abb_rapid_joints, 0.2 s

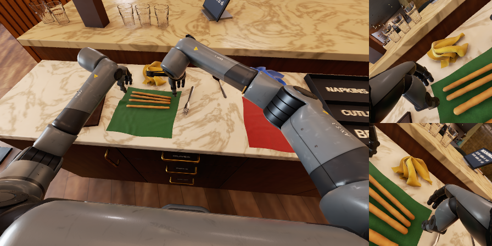R joints 70 19 -58 67 -142 75 -122, 636 91 45, -3 0 -100, 100 1 -3, 43, tips 16 17 124, 26 76 125, 6 76 125, -15 77 121. L joints 23 43 -15 97 34 -73 24, 645 331 40, -2 0 -100, -100 -1 2, 41, tips 17 -18 124, 26 -76 125, 6 -76 125, -15 -77 121. Torso joints 706. Base. Head 5 56. Camera 122 7 529, 56 5 -83, 8 -100 0
T_ROB_R: MoveAbsJ [70.2,18.7,-57.9,66.9,-141.9,74.9,-121.7], vmax, fine, tool0;
T_ROB_R: g_MoveTo 42.8;
T_ROB_R: Set_thumb [16.3,17.0,124.0];
T_ROB_R: Set_index [26.2,76.3,125.0];
T_ROB_R: Set_middle [5.6,76.2,125.0];
T_ROB_R: Set_ring [-15.2,76.6,121.2];
T_ROB_L: MoveAbsJ [23.4,42.8,-15.0,97.2,34.2,-73.3,24.2], vmax, fine, tool0;
T_ROB_L: g_MoveTo 41.5;
T_ROB_L: Set_thumb [16.8,-17.9,123.8];
T_ROB_L: Set_index [26.2,-76.0,124.6];
T_ROB_L: Set_middle [5.6,-75.6,124.9];
T_ROB_L: Set_ring [-15.2,-76.6,121.3];
Set_torso [706.0];
Set_base [0.0,0.0,0.0];
Set_head [4.7,55.8];

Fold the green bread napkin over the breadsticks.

T_ROB_R: MoveAbsJ [70.3,17.2,-58.3,64.5,-142.3,73.7,-121.9], vmax, fine, tool0;
T_ROB_R: g_MoveTo 42.3;
T_ROB_R: Set_thumb [16.4,17.0,124.0];
T_ROB_R: Set_index [26.2,76.2,125.5];
T_ROB_R: Set_middle [5.6,76.7,124.5];
T_ROB_R: Set_ring [-15.5,76.4,121.2];
T_ROB_L: MoveAbsJ [23.7,42.7,-15.5,96.3,33.8,-72.9,23.9], vmax, fine, tool0;
T_ROB_L: g_MoveTo 41.8;
T_ROB_L: Set_thumb [16.9,-17.6,123.8];
T_ROB_L: Set_index [26.1,-76.2,124.6];
T_ROB_L: Set_ring [-15.1,-76.7,121.3];
Set_base [-0.1,0.0,0.0];
